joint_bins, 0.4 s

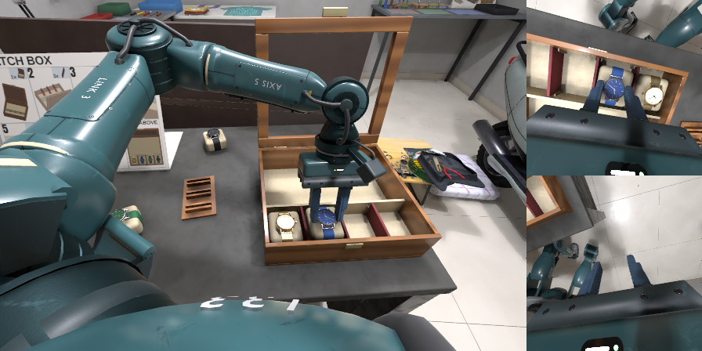R joints 108 60 -86 113 -75 104 26, 395 -265 201, 0 -1 -100, 48 -88 1, 45. L joints 100 33 -101 107 -67 77 -76, 374 70 84, -24 -17 -96, -57 82 0, 37. Torso joints 254. Base. Head 32 45. Camera 99 43 435, 61 37 -70, 52 -85 0

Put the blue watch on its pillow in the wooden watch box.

128 128 128 128 128 128 128 104 126 128 127 128 126 127 128 72 128 128 128 128 128 128
